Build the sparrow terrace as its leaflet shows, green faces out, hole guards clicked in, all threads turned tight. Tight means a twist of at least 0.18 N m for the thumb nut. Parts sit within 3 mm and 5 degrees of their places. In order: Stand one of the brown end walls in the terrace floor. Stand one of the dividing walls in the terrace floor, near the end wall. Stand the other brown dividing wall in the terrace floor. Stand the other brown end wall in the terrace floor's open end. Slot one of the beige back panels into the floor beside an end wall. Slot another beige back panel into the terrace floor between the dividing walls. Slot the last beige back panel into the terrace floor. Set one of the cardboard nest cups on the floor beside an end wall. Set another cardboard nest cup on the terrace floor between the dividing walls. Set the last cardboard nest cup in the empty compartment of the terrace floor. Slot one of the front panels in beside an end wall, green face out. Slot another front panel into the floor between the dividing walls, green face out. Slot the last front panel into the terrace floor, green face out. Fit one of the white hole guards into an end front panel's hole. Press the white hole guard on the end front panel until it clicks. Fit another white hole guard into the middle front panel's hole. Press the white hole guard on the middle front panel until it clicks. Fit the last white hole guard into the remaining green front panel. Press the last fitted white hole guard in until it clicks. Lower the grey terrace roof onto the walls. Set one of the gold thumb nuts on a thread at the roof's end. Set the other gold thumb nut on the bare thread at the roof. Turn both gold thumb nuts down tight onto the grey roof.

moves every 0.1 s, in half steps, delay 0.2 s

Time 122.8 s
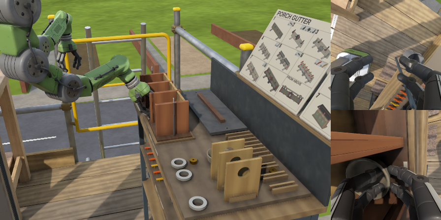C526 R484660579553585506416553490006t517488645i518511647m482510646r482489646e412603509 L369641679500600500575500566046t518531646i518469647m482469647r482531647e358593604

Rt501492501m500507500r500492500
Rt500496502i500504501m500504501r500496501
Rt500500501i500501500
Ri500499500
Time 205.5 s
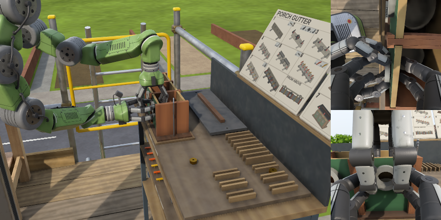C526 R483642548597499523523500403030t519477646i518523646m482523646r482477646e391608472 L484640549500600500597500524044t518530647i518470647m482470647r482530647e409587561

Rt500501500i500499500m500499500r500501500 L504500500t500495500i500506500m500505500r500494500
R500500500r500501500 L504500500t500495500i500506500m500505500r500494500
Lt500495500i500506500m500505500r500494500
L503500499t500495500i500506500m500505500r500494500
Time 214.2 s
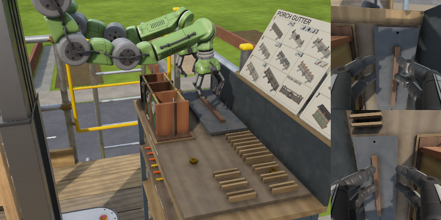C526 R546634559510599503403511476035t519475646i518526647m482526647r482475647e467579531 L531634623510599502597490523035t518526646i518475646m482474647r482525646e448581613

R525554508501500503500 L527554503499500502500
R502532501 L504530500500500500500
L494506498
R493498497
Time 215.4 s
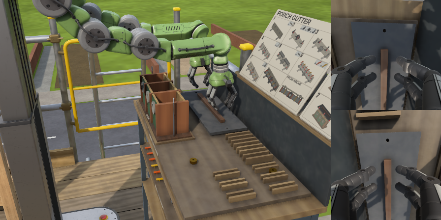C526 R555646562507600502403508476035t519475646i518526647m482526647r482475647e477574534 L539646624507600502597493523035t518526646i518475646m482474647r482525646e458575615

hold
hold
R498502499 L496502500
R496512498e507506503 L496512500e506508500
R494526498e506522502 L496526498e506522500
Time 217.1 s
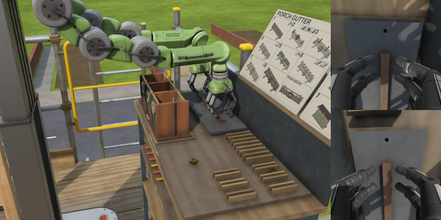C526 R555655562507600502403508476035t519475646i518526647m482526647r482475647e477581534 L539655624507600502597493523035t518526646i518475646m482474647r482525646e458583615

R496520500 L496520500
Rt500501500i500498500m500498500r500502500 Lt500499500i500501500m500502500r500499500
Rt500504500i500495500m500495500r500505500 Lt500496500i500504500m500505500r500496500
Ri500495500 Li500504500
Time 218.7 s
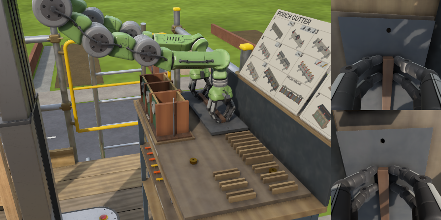C526 R555661561507600501403507476018t519478646i518512646m482514646r482478646e479580535 L539661624507600502597493524019t518521647i518487647m482487647r482521647e459582615

Rm500496500r500499500 Lt500469484i500539473m500539473r500458475
Rm500496500 Lt501457471i500551452m500551452r500445455
Rt500504499i500496499m500496499r500505499 Lr500446456
Rt500522491i500472485m500473485r500531487 Lt500459473i500550454m500550454r500446457
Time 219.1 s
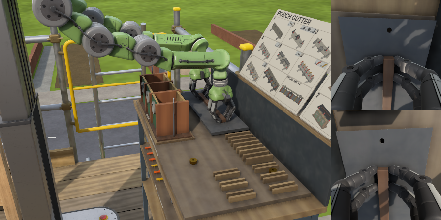C526 R555661562507600501403507476019t519478647i518513646m482512646r482477646e479580535 L539662624507600502597493524014t518520646i518490646m482490646r482520646e459582615

Rt500537479i500455465m500456465r500549468
Rt500542472i500451454m500450453r500554457 Lt500460474r500447458
Ri500451455r500553458
Rt499540474i500452456m500451455r500552460
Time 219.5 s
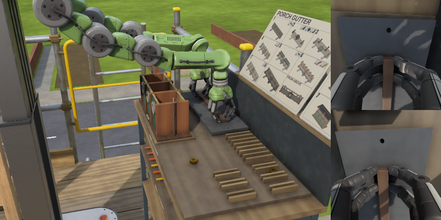C526 R555662562507600501403507476013t519480646i518509645m482510645r482480646e479580535 L539662624507600502597493524013t518518645i518490645m482490645r482519645e459582615

hold
hold
hold
R496498498
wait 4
R494496498 L494494500
R493492497 L494492500
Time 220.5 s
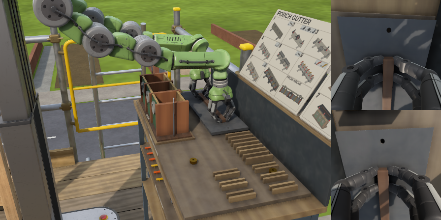C526 R555662561507600501403507476013t518481645i518509644m482510645r482481645e479580535 L539662624507600502597493524013t518518645i518490645m482490645r482518645e459582615

R493492497 L494492500
hold
hold
hold
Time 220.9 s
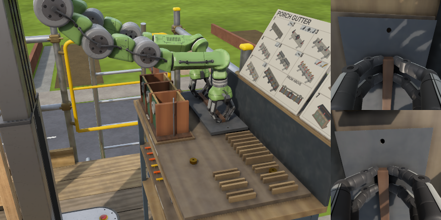C526 R554662561507600501403507476013t518481645i518510644m482510645r482481645e478582535 L539661624507600502597493524013t518518645i518490645m482490645r482518645e458584614

R494492498 L496492498
R494484498e504484500 L496482498e506480500
R496476498e506474500 L496476500e506472500
R496478498e508474501 L496478500e508474501
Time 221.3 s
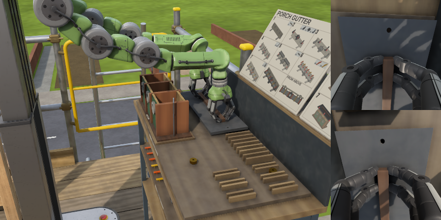C526 R554661561507600501403507476013t518481645i518510644m482510645r482481645e478581535 L539660624507600502597493524013t518518645i518490645m482490645r482518645e458583614

R494488498e506486500 L494488500
Re506492500
hold
hold
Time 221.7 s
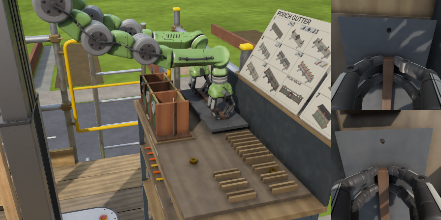C526 R554658561507600501403507476013t518481645i518510644m482510645r482481645e478579535 L539658624507600502597493524013t518518645i518490645m482490645r482518645e458580614

R494448500 L495448502
R491400501 L493400501
R489380500 L490380502
R484392498 L485392500
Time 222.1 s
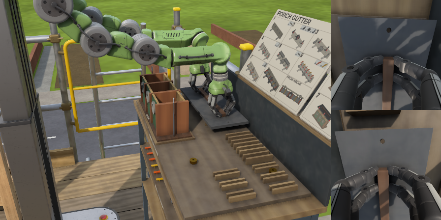C526 R555652562507600501403507476013t518481645i518510644m482510645r482481645e477579534 L539651624507600502597493524013t518518645i518490645m482490645r482518645e458580614

R482396497 L481396499
R476402496 L476400496
R458412491 L457412493
R436424487 L436426487
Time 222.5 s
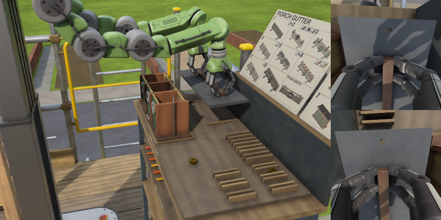C526 R551629561508600501403508476013t518481645i518510644m482510645r482481645e474575534 L536629624508600502597492524013t518518645i518490645m482490645r482518645e455577614

R415448480 L414448482
R402466476 L403466479
R396484474 L397484477
R398494475 L397494477
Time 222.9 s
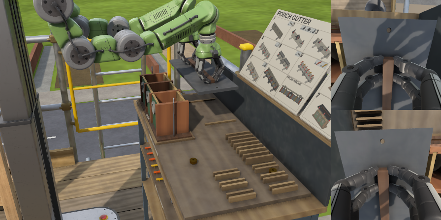C526 R538616558508600502403508476013t518481645i518510644m482510645r482481645e465574531 L523616621508600502597492524013t518518645i518490645m482490645r482518645e446577613

R400500476 L400500476
R403500477 L403500477
R405500478e459506485 L405500478e415500491
R412500478e431516473 L411500480e425508493
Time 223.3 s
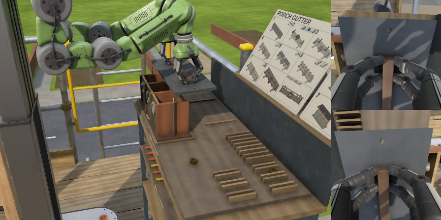C526 R517615553508600502403508476013t518481645i518510644m482510645r482481645e447579525 L502615616508600502597492524013t518518645i518490645m482490645r482518645e428581610

R432506482 L433506485
R457512489 L456512491
R482508497 L482508497
hold
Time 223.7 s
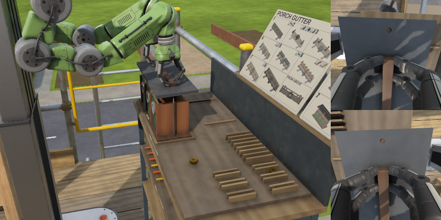C526 R501616549508600502403508476013t518481645i518510644m482510645r482481645e432583520 L486616612508600502597492524013t518518645i518490645m482490645r482518645e411584608

R500500500
hold
L494496500500500500500
R493500497501500503500 L493500497499500502500
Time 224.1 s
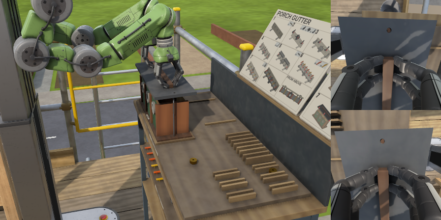C526 R500617549507600501403507476013t518481645i518510644m482510645r482481645e431584519 L485617612507600502597493524013t518518645i518490645m482490645r482518645e410585608

R493506497500500504500 L494506498500500504500
R497508497500500504500 L498508499
R499508497499500502500 L498508499
R496504498
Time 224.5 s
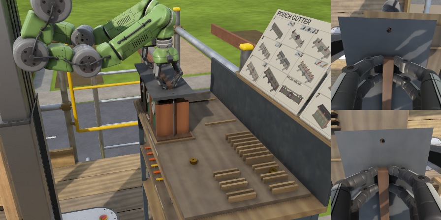C526 R499618549505600501403505476013t518481645i518510644m482510645r482481645e431584519 L484618611505600502597495524013t518518645i518490645m482490645r482518645e410584608

R494500500 L494500500
R490498498t501539474i499451456m499451454r499552459 L490498498
Ri499451456m499451454r499552459 L490500498
R494500498i499451456m499451454r499552459
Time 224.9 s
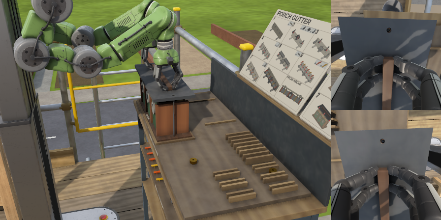C526 R499619549504600501403504477013t518481645i518510644m482510645r482481645e430584519 L484619611504600501597495524013t518518645i518490645m482490645r482518645e410585608

R496502498t500539475i499451456m499451454r499552459 L497502501
R498504499i499451456m499451454r499552459 L498504499
Ri499451456m499451454r499552459 L498502499
R498500499i499451456m499451454r499552459
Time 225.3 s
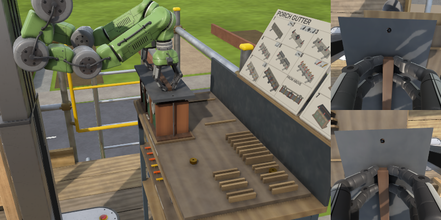C526 R499620549504600501403505476013t519481645i518510644m482510645r482481645e430585519 L484620611505600501597495524013t518518645i518490645m482490645r482518645e409586608

Ri499451456m499451454r499552459 L497498501
hold
hold
R498506499 L500508500
R498518499 L500520500
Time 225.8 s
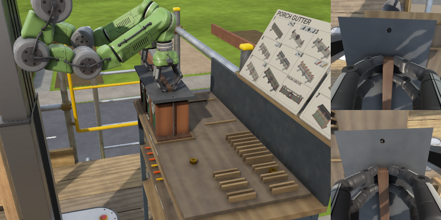C526 R499621549504600501403504476013t519481645i518510644m482510645r482481645e430585519 L484620611505600501597495524013t518518645i518490645m482490645r482518645e409586608

R498522499 L500524500498500499500
R498518499 L500518500e497508501
R498512499 L497512501
R498506499 L498508499
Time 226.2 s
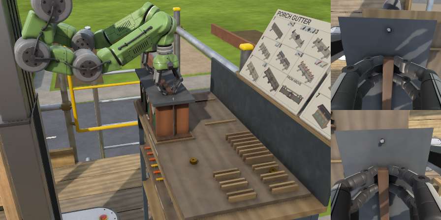C526 R499624549504600501403504476013t519481645i518510644m482510645r482481645e430588519 L485625611505600500597495523013t518518645i518490645m482490645r482518645e409589608

R498502499
hold
hold
hold
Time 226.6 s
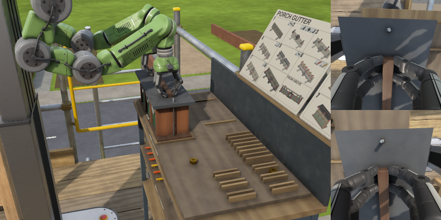C526 R499626549504600501403504476013t519481645i518510644m482510645r482481645e430589519 L485626611505600501597495523013t518518645i518490645m482490645r482518645e409590608

hold
hold
R500498500500502500500
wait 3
Rt500522490i499470482m499469481r499531484 Lt500478490i501531482m501531482r501468484
Rt500499500i500499500m500499500r500501500 Lt500499500i500501500m500501500r500499500
R498494499i500501500m500501500r500499500 L497496501t500501500i500499500m500499500r500501500
R498488499t500499500i500501500m500501500 L497490501t500499500i500505498m500505498r500495499
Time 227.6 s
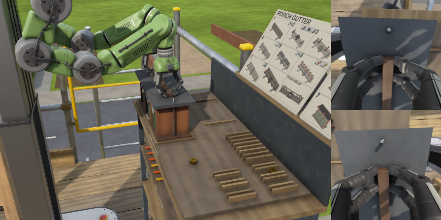C526 R500626549504600501403504477013t519481645i518510645m482510645r482481645e430589519 L485626611505600501597495523013t518518645i518490645m482490645r482519645e409590608

R498468499501504498500t500499500i500501500m500501500r500499500 L497466501t500487495i500521490m500521490r500479492
R499446497502510496500t500498500i500501500m500501500r500499500 L498442506501500498500t500475489i500536478m500536478r500463481
R501450492502534494500t500497500i500503499m500502499r500498500 L502446531504498495500t500467482i500544467m500544467r500454471
R504466484504558491500i500509500m500509500 L505464565507494494500t500470484i500541470m500542469r500457473
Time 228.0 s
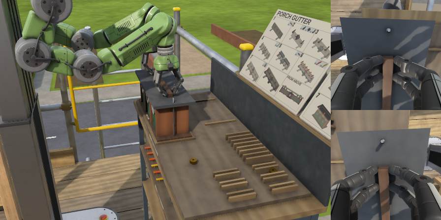C526 R500623549505600501403505478018t519478645i518513645m482513646r482479646e430588519 L485624611505600501597495524016t518520646i518488646m482488646r482520646e409588608

R512480477505570489500t500499501i500511501m500511501r500498501e501506498 L509486603508492497500t500480489i500536476m500536475r500464478e519500521
R518488473504572491500t499500501r500498501 L508504627506492502500t500506504i500484506m500489503r500512507
R522496468503574493500t499500501 L503520633505494509500
R524498458503576493500e505508493 L495520628504494510500
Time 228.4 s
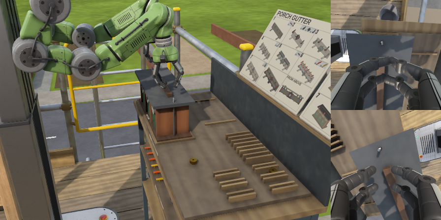C526 R501615544511599501402511514028t519476646i518519645m482519646r482477646e430586518 L486615622507600504596492526000t518510642i518500640m482495644r482504640e411584610

R521502450503576493500i500502500e505504493 L482522620504492512500
R519502445503576493500m500501500e505502493 L470522615502492512500
R519506445503576493500e510502496 L455520613499494508500
R519508449502574494500e512500496 L444518613497494503500
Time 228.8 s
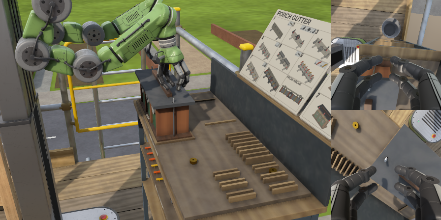C526 R508615535516599495430515569033t518476647i518524646m482524646r482476647e431588517 L484621653498600506595500532014t518515646i518485646m482485646r482515646e418582621

R520514452500574494500e515500495 L435516609496494500500
R519518454500576494500e515500495 L428514606496494498500
R519522454500576494500 L423512596497494497500
R515526452500576494500 L421510586498494495500
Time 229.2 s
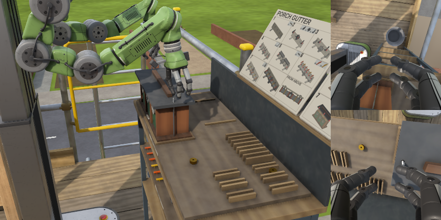C526 R512617525516598489471516594034t518476647i518525646m482525647r482476647e433588516 L474624674495600502593504536015t518515646i518485646m482485646r482515647e417582628

R512528455500576494500 L434504566500496494500
R509532456500576494500t500499500 L451500545502498496500
R509536456500574494500 L474500522
R508538456501574492500
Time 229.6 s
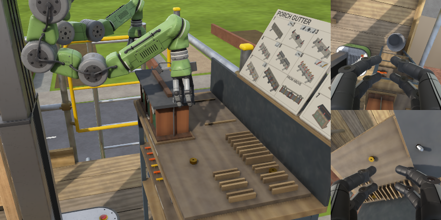C526 R516623514511598481533515593034t518476647i518525646m482525647r482476647e439592515 L457627694500600499592501539015t518515646i518485646m482485646r482515647e411583635

R507538457503574493500
R505538457503576493500
R501538457503576493500
R501538457504574491500 L497498497501500498500
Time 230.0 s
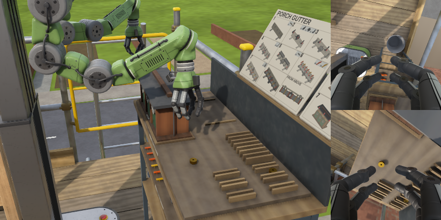C526 R517631507505597478573512567035t518475647i518525646m482525647r482476647e442596514 L456627696499600500592501540015t518515646i518485646m482484646r482515647e411583636

R500538459504574491500
R500538459503574493500
R499540461503576493500e511512483
R499540465503576493500
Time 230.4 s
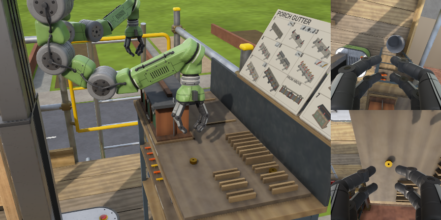C526 R518640497497598480599505511035t518475647i518525646m482525647r482476647e446603510 L455627695500600500592500539015t518515646i518485646m482484646r482515647e410583635

R497540471503574493500
R497542477503568493500
R497542486502550494500
R497538492502528496500
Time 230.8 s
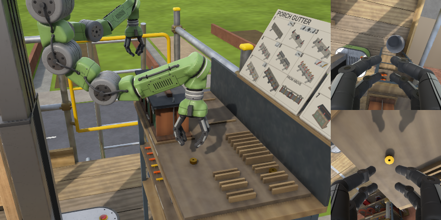C526 R518649490492599486590501457035t518475647i518525646m482525647r482476647e448606507 L456627695500600500592500539015t518515646i518485646m482484646r482515647e410583635

R497524497501512498500
hold
hold
hold
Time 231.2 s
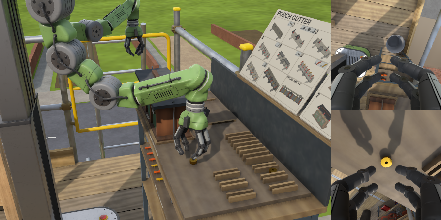C526 R518656488491599488581500441035t518475647i518525646m482525647r482476647e448608506 L456627695500600500592500539015t518515646i518485646m482484646r482515647e410583635

hold
hold
L501500498
hold
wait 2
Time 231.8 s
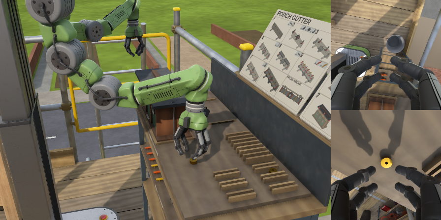C526 R518656489492599488581500441035t518475647i518525646m482525647r482476647e448608506 L456627695500600500592500539015t518515646i518485646m482484646r482515647e411583635

R497518497
R498536495
R498542495
R499538497501500498500t500503500i500498500m500497500r500503500
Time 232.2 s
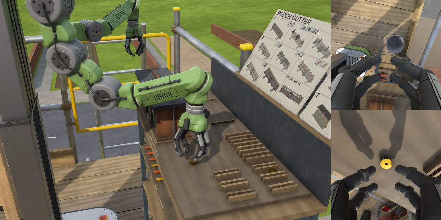C526 R518659488491599488581500441035t518475647i518525646m482525647r482476647e447608506 L456627695500600500592500539015t518515646i518485646m482484646r482515647e411583635

R499524497t500508500i500493500m500492500r500508500
Rt500506500i500495501m500495500r500501500
Rt500506498i500491498m500491497r500510497
Rt500513495i500480493m500480492r500520492
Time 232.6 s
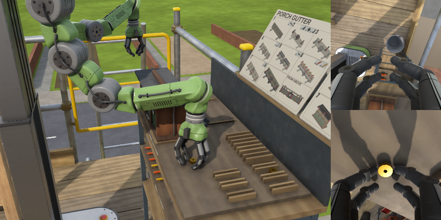C526 R518666488492599489581500441027t518479647i518522646m482521647r482480647e447610506 L456627695500600500592500539015t518515646i518485646m482484646r482515647e411583635

Rt500521491i500470486m500471486r500531486
R498494499t500521490i500471485m500475487r500525487
R497468501500496500500t500523490i500470486m500482491r500519491
R498438504500488500500r500518491
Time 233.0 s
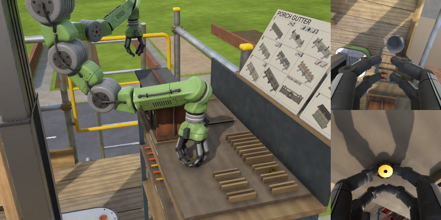C526 R518665488492599489581500441019t518483646i518517645m482505641r482495641e446610506 L456627695500600500592500540015t518515646i518485646m482484646r482515647e411583635

R500420520500464500500i500470486
R501416539502438501500i500469485r500518490
R503416562502424501500
R505414576500420500500
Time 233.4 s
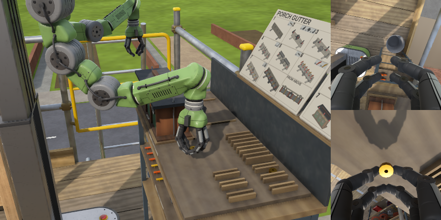C526 R518653491495599487590499457018t518484646i518518646m482506642r482495642e446608507 L456627695500600500592500539015t518515646i518485646m482484646r482515647e411583635

R506414585499420502500
R504416590499420502500
R500420595500422500500
R495424602502422501500
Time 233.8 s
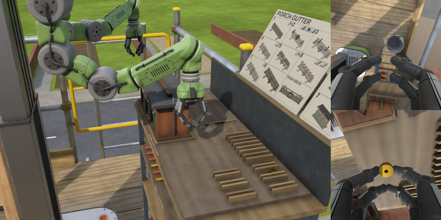C526 R520633510503599486598500521018t518484646i518518646m482506642r482495642e446599513 L456627695500600500592500540015t518515646i518485646m482484646r482515647e411583635

R489438610502422501500
R483454619502422501500
R477470623500424500500
R474478626500426500500
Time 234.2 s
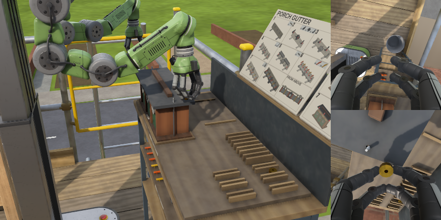C526 R518620530510599490576500566018t518484646i518518646m482506642r482495642e445592518 L456627695500600500592500539015t518515646i518485646m482484646r482515647e411583635

R469486626501426503500
R465488626502426501500
R464490624502428501500
R460490622502428501500
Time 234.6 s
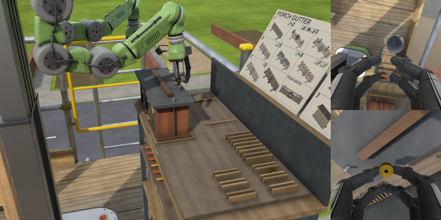C526 R513616558513599495529501596018t518484646i518518646m482506642r482495642e443588526 L456627695500600500592500539015t518515646i518485646m482484646r482515647e411583635

R458492623502428501500
R456492622503428499500
R454496622502428501500
R454496622502426501500
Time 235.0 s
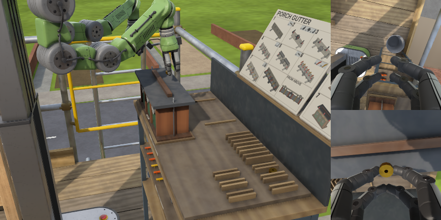C526 R504615585513599502476501597018t518484646i518518646m482506642r482495642e443586536 L456627695500600500592500539015t518515646i518485646m482484646r482515647e411583635

R453500619502428501500
R451502618504428500500
R450508616504428500500
R451510607503432499500
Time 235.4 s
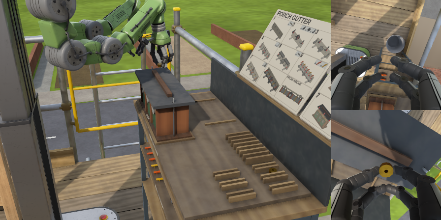C526 R494615611510599508430501571018t518484646i518518646m482506642r482495642e443583548 L456627696500600500592500539015t518515646i518485646m482484646r482515647e411583635

R458510585503446499500t501520491i499468484m500482490
R472508558504462500500
R487504527504480502500
R496500505
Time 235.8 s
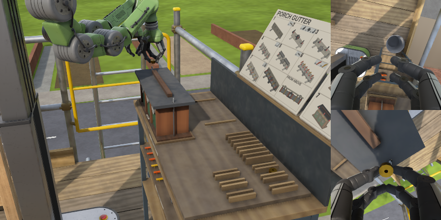C526 R484617633505599512406501533018t518484646i518518646m482506642r482495642e443579561 L456627696500600500592500539015t518515646i518485646m482484646r482515647e411583635

hold
hold
hold
hold
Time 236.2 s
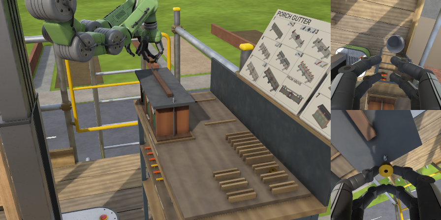C526 R483617635504599514404500528018t519483646i518518646m482506642r482495642e443578563 L456627695500600500592500539015t518515646i518485646m482484646r482515647e411583635

hold
R500498496
hold
hold
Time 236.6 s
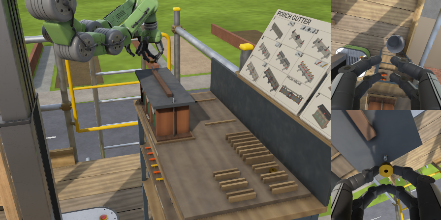C526 R483617635504599514404500528018t519483646i518518646m482506642r482495642e443579563 L456627696500600500592500540015t518515646i518485646m482484646r482515647e411583635

hold
hold
R498504490498500499500
R495510485
R495510487
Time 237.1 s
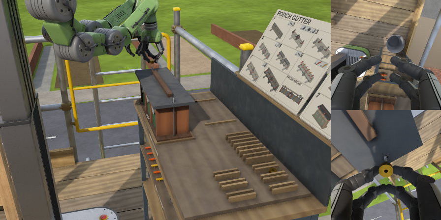C526 R483617635504599514404500528018t519483646i518518646m482506642r482495642e443579562 L456627695500600500592500539015t518515646i518485646m482484646r482515647e411583635

R496510490
R497508492
R498508495
R499506497
